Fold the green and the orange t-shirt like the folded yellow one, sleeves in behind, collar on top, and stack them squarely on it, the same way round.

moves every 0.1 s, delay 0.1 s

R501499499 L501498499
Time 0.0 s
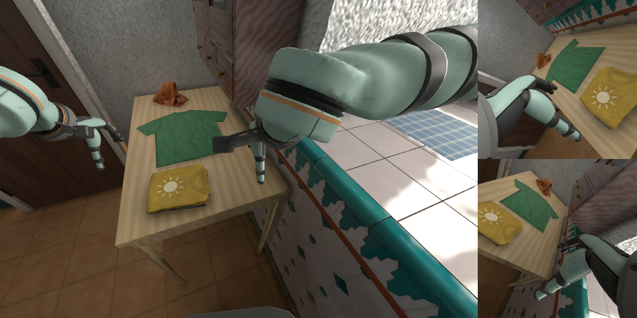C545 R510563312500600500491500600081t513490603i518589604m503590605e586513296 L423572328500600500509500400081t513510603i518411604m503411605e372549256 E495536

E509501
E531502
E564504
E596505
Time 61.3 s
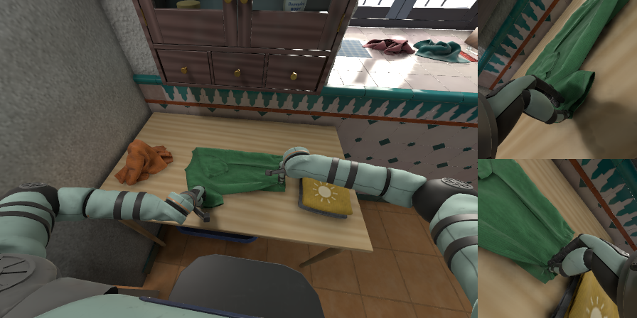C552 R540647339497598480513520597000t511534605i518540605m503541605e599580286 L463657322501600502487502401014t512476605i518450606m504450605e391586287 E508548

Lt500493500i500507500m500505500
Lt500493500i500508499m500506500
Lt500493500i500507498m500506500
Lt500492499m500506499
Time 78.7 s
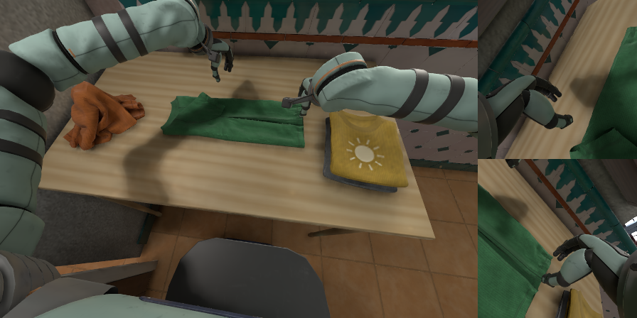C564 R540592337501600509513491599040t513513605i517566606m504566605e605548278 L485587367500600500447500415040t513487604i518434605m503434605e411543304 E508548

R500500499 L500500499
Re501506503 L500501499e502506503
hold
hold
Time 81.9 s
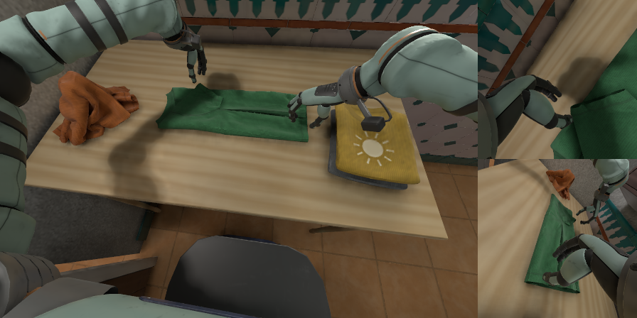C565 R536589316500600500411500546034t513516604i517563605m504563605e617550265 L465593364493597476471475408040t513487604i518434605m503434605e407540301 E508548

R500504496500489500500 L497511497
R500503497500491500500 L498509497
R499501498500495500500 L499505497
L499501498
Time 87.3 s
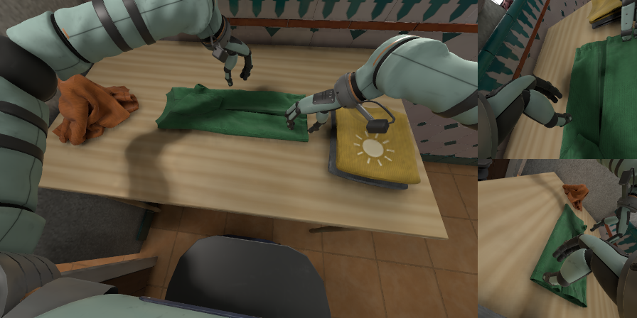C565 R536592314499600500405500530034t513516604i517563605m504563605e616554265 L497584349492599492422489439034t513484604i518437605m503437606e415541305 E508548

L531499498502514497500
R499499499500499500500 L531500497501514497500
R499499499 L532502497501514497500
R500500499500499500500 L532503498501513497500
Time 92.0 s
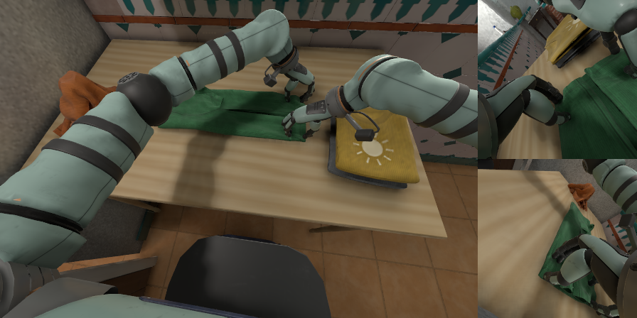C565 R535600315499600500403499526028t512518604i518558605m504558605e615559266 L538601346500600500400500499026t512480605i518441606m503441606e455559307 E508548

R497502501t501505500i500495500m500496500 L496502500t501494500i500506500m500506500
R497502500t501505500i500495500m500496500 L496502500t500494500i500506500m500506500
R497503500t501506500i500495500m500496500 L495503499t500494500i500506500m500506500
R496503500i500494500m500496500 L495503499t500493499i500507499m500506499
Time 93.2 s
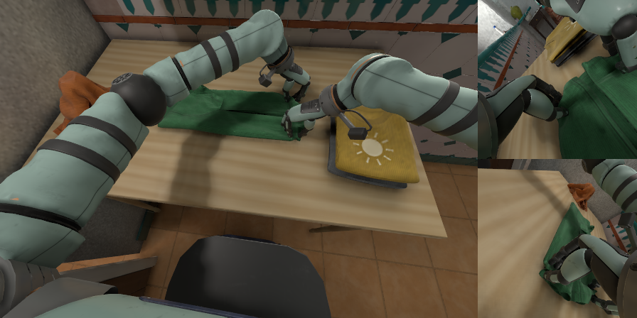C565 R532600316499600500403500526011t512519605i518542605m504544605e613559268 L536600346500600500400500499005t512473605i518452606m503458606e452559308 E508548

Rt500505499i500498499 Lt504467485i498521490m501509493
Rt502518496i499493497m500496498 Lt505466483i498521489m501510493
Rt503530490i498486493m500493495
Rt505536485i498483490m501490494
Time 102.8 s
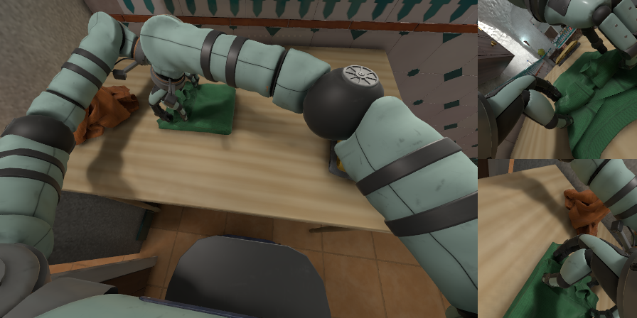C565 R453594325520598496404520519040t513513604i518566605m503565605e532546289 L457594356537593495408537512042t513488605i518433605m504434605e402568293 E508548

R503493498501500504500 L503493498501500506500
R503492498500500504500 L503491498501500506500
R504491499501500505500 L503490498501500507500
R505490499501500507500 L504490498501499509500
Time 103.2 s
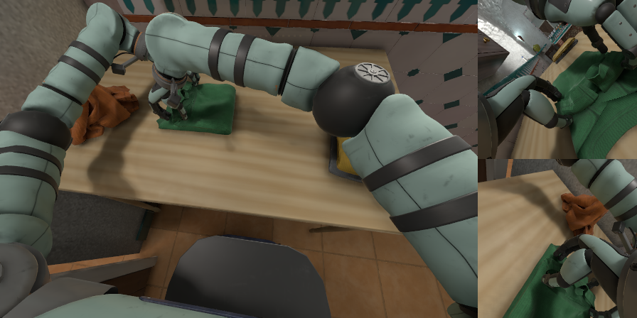C565 R454592325515599497403515519041t513512604i517566605m503566605e536546291 L458592355529596496405529512041t513487605i518434605m504434605e402566294 E508548

R507489499501500508500 L507489497501499510500
R508488500502500508500 L509486496502499511500
R510487500502500508500 L509486496502499511500
R510486500501500507500 L509486495501498509500
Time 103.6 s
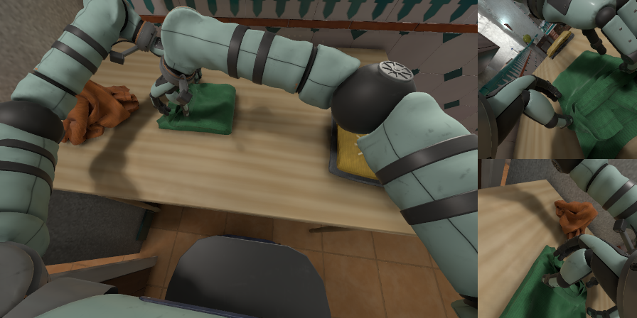C565 R456588325505600499402505520041t513512604i517566605m503566605e544547293 L459589355517599497402517512041t513487605i518434605m504434605e402561296 E508548

R509487500501500506500 L509487496501499508500
R508489500501500505500 L508488496501499507500
R506493499501500504500 L506492497
L502496498500500502500
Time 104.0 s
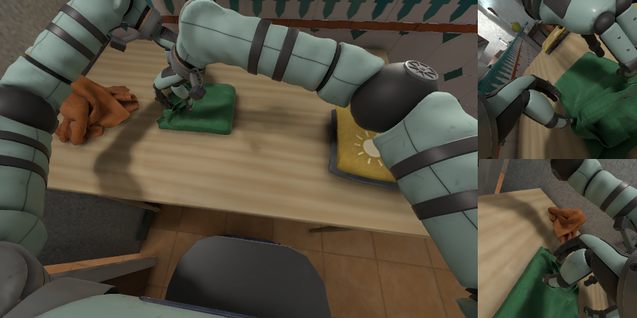C565 R459583326495600501402495520041t513512604i517566605m503566605e551548293 L462584354503600500401503510041t513487605i518434605m504434605e403555297 E508548

L500498499500500501500
R500498499
hold
L501499498
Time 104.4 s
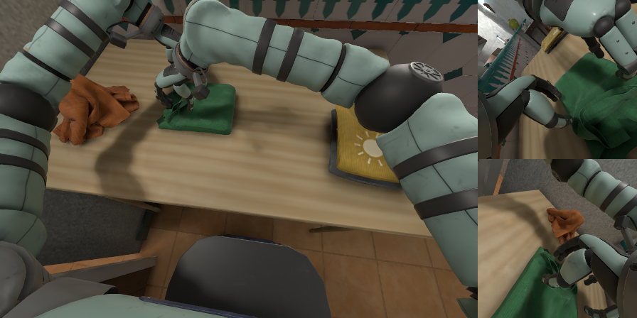C565 R459582326492600502402492520041t513512604i517566605m503566605e552549294 L463583354500600500400500509041t513487605i518434605m504434605e404555298 E508548

hold
R502498498
R506496495499502499500e506495500
R512494492499504499500 L501498498500500501500
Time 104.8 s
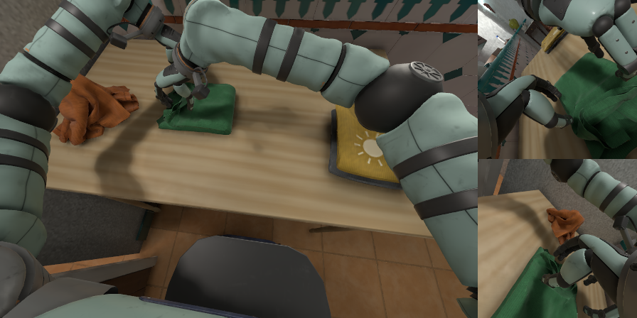C565 R460582326492600501402492520041t513512604i517566605m503566605e553549294 L463583354500600500400500509041t513487605i518434605m504434605e404555298 E508548

R516492491500505499500
R518492490500506498500 L502498497500500502500
R520491489499507498500 L501498497
R522490489499507499500 L500498497501500502500
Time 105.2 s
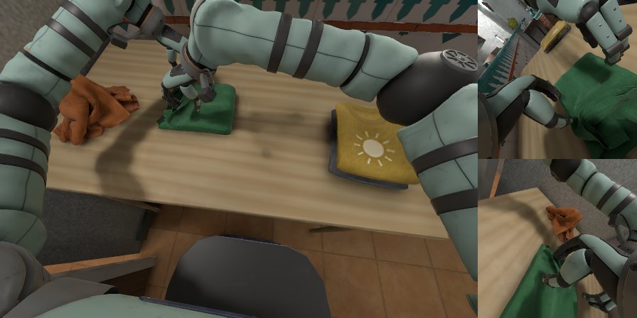C565 R466580323495600501404495527041t513512604i517566605m503566605e560545294 L463583353498600500400498509041t513487605i518434605m504434605e404555298 E508548

R524490489499507498500 L500498497
R526491488499507498500 L501498497500500502500
R528491488499507498500 L501498496500500502500
R530490488499508498500 L501498496500500502500
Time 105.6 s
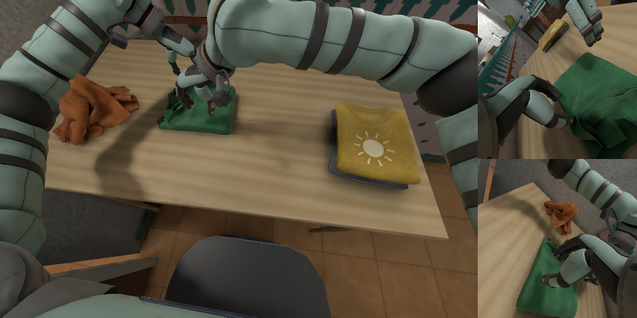C565 R476576318497600501407497538041t513512604i517566605m503566605e570540293 L463583353496600500401496509041t513487605i518434605m504434605e403554298 E508548

R532490488499508498500 L500498496500500502500
R533490488499508499500 L500498496500500502500
R536489488499508499500 L501499496501500502500
R539489488500508499500 L501499495501500503500
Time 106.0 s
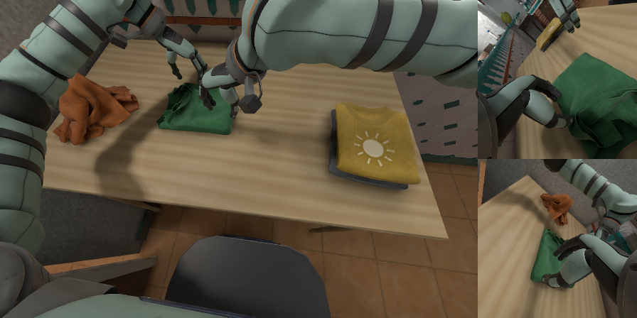C565 R489573313499600500413499549041t513512604i517566605m503566605e583535289 L463583351493600500401493509041t513487605i518434605m504434605e403553298 E508548

R541490488500508500500 L500500494500500503500
R542490488499508500500 L499500495500500502500
R542491489499508499500 L499501495500500502500
R542491489499508499500 L500501494500500502500
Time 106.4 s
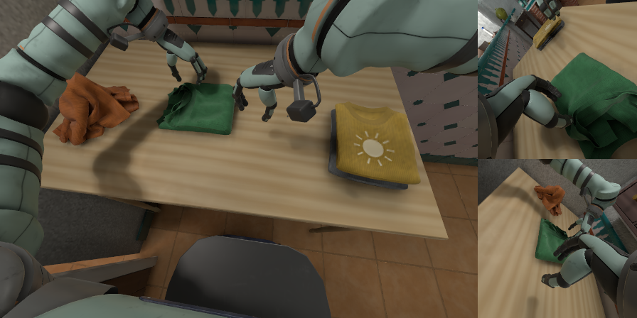C565 R507569308499600500419499559041t513512604i517566605m503566605e599530281 L462584350489599501401489509041t513487605i518434605m504434605e402553297 E508548

R541491489500508500500 L500501494500500502500
R540492490500508500500 L500502494500500502500
R538493491499508499500 L500503494501500502500
R537493492499507499500 L499504494501500502500
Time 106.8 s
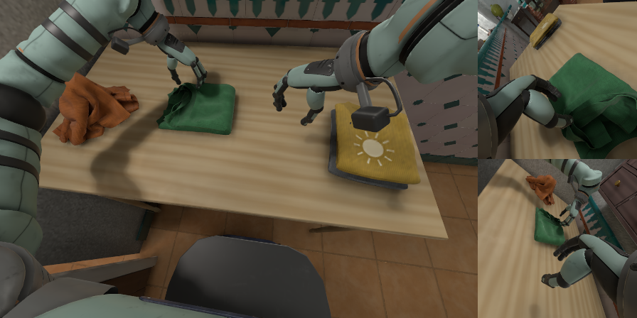C565 R522566305499600500426499568041t513512604i517566605m503566605e613527267 L462585348486599501401486509041t513487605i518434605m504434605e401553297 E508548

R536493492500507500500 L499505493500500502500
R534493492500507500500 L500506493500500502500
R532494493499506499500 L500506494500501502500
R531495494499506499500 L500506494500500502500
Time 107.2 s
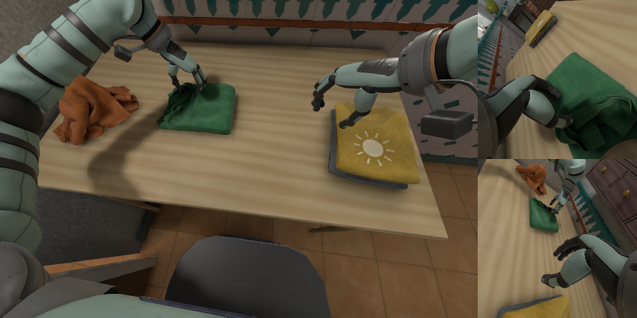C565 R540564301499600500435499576041t513512604i517566605m503566605e623524252 L462588345483599502402483509041t513487605i518434605m504434605e399554296 E508548

R529495494500506500500 L500507494
R527495494500506500500 L500506494500500501500
R524496495500505499500 L500506494
R521497496500504499500 L500505495500500501500
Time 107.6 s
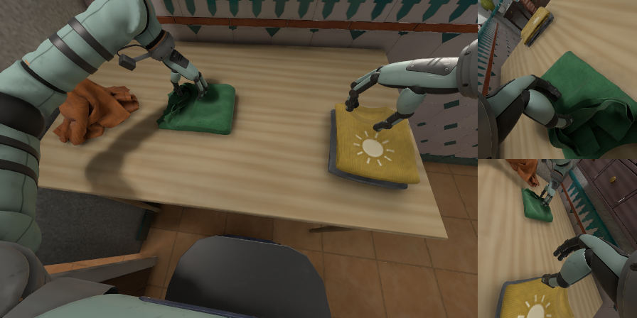C565 R552562299499600500442499581041t513512604i517566605m503566605e628522237 L462591344481598501402481509041t513487605i518434605m504434605e398555295 E508548

R512497497
R503498498500501500500 L499500499
R500499499 L499499499
hold
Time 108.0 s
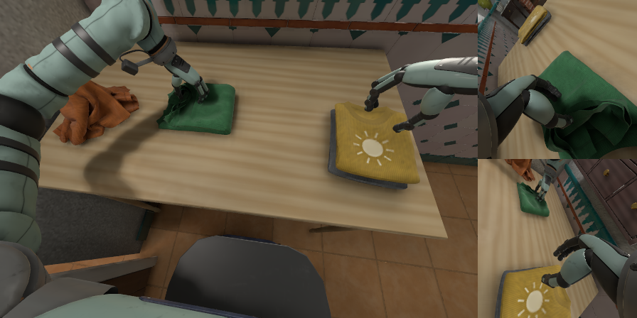C565 R559561298499600500446500584041t513512604i517566605m503566605e629521231 L461593342480598501402480509041t513487605i518434605m504434605e398556295 E508548

hold
hold
R499499499
R498499500 L499499499
hold
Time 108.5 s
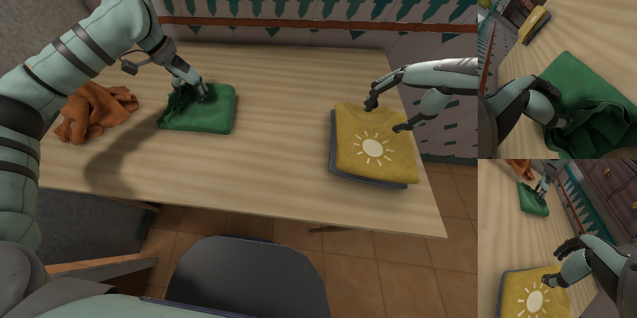C565 R559562298499600500446500584041t513512604i517566605m503566605e629521231 L461593342480598501402480509041t513487605i518434605m504434605e398556295 E508548

hold
hold
L494499500
L488500500
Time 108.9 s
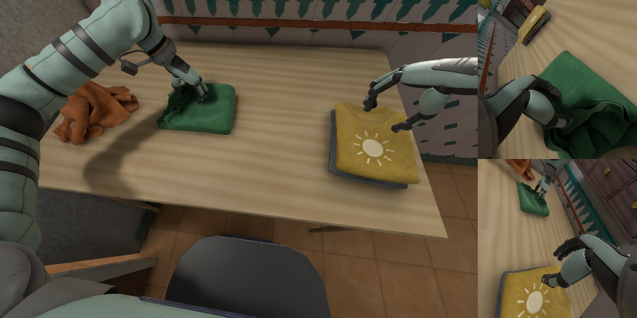C565 R559562298499600500446500584041t513512604i517566605m503566605e629521231 L461593342480598501402480509041t513487605i518434605m504434605e398556294 E508548

L485500500
L484500500
L482500500
L481499500
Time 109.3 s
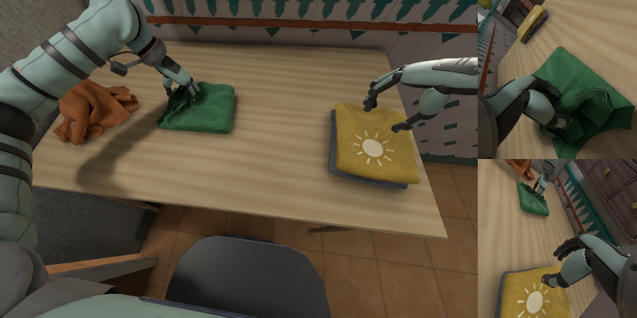C565 R559562298499600500446500584041t513512604i517566605m503566605e629521231 L454594343480598501402480509041t513487605i518434605m504434605e395556292 E508548

L481499501
L480499501
L478499501
L477499501
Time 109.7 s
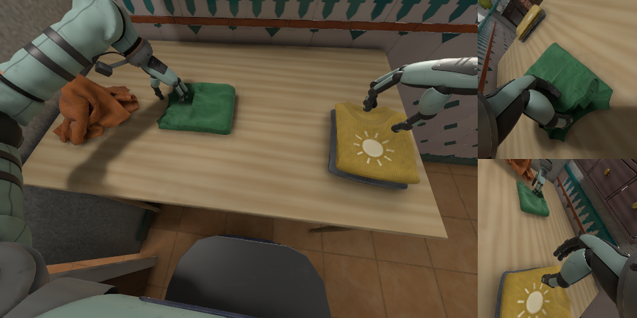C565 R559562298499600500446500584041t513512604i517566605m503566605e629521231 L446594344480598501402480509041t513487605i518434605m504434605e391555289 E508548

L477499501
L477498501
L483493500
L490487500
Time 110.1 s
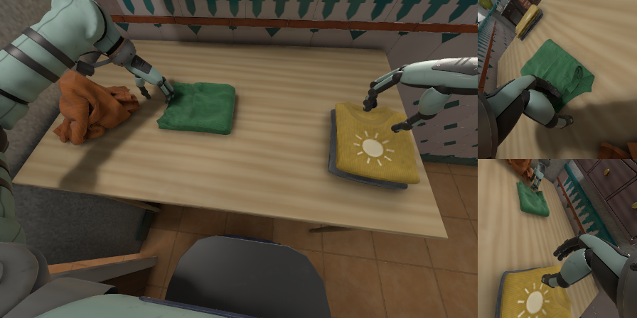C565 R559562298499600500446500584041t513512604i517566605m503566605e629521231 L436594344480598501402480509041t513487605i518434605m504434605e387554286 E508548

L496481500
L499478499
L503481498500500498500
L507485498500500497500
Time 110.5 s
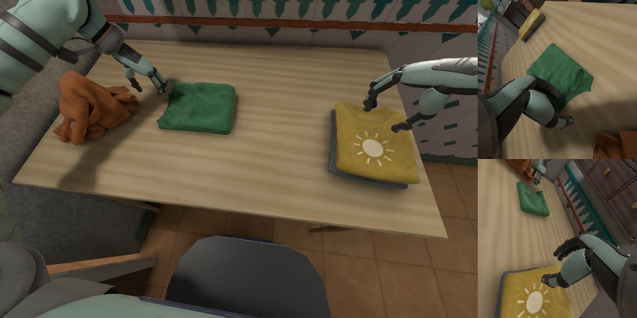C565 R559562298499600500446500584041t513512604i517566605m503566605e629521231 L434586345480598502402480509041t513487605i518434605m504434605e386550285 E508548

L512488498500500496500
L516489497500500496500
L518491496499500497500
L520493495499500497500
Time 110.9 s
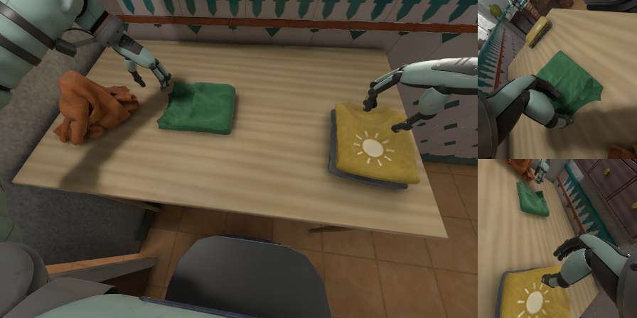C565 R559562298499600500446500584041t513512604i517566605m503566605e629521232 L440582344486599501401486509041t513487605i518434605m504434605e387549286 E508548

L520495496500500497500
L518497496500500497500
L512498497
hold
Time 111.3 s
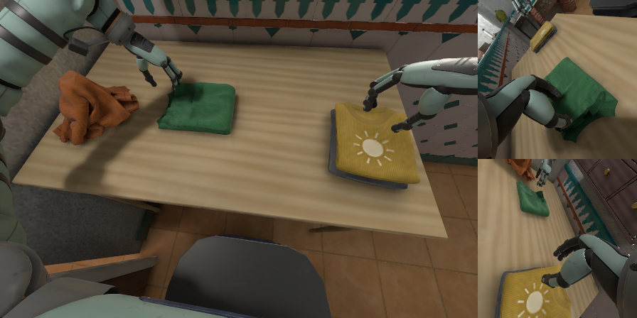C565 R559562298499600500446500584041t513512604i517566605m503566605e629521232 L448581342490599500401490509041t513487605i518434605m504434605e390550289 E508548

hold
hold
L508498498501500501500t500505500i500495500m500495500
L516498496501501502500
L521499496500501503500t500504500
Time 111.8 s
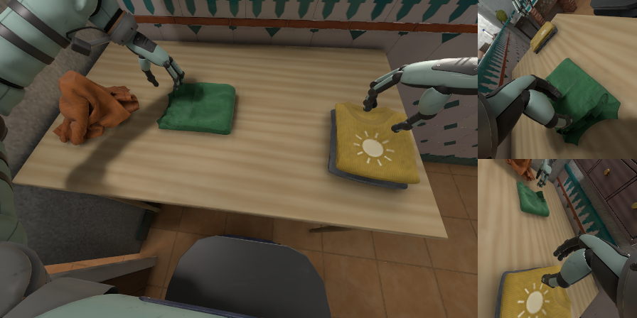C565 R559562298499600500446500584041t513512604i517566605m503566605e629521232 L450580342489599501401489509042t513488605i518434605m504433605e391550289 E508548

L523499496500501503500
L525498495501501503500
L526498495501501503500
L527498495500501503500
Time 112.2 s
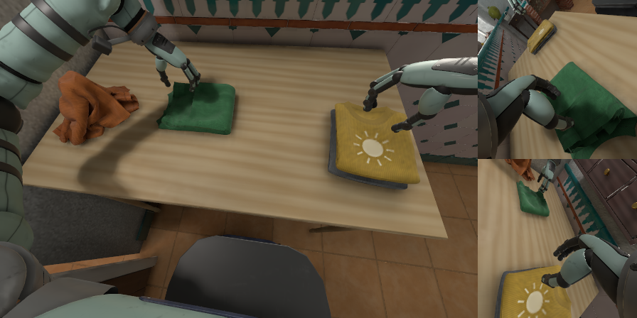C565 R559562298499600500446500584041t513512604i517566605m503566605e629521231 L460580341484599502402484511050t513492605i518430605m504429605e396550294 E508548

L527499495500501503500
L527499495501501503500
L528498495501501504500
L528499495501500504500
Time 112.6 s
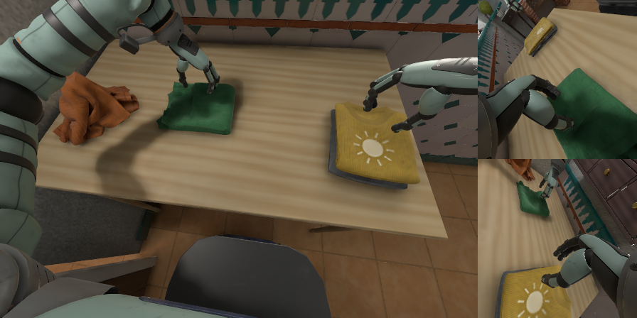C565 R559562298499600500446500584041t513512604i517566605m503566605e629521231 L470581339480598502403480512050t513492605i518430605m504429605e404549299 E508548

L528502495501500504500
L528507495501500505500
L528513495501500505500
L521516496501500505500
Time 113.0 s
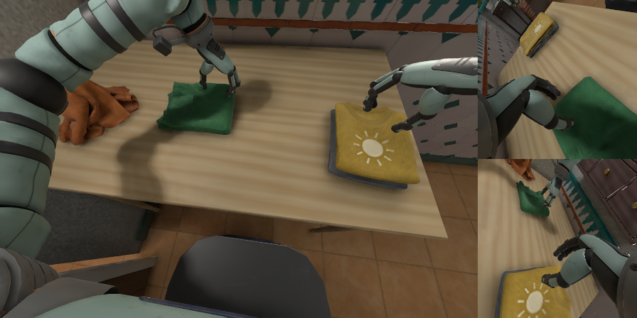C565 R559562298499600500446500584041t513512604i517566605m503566605e629521231 L483582338473596503404473512050t513492605i518430605m504429605e414548304 E508548

L513517497501500504500
L506518498
L500519499
L499518499500500500500
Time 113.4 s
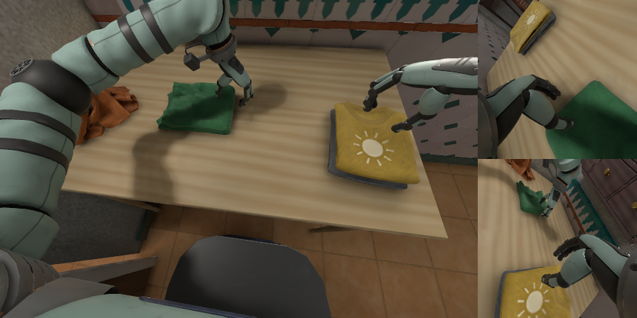C565 R559562298499600500446500584041t513512604i517566605m503566605e629521231 L491590337466594504407466512050t513492605i518430605m504429605e421552306 E508548

L499517499
L499510499
hold
hold
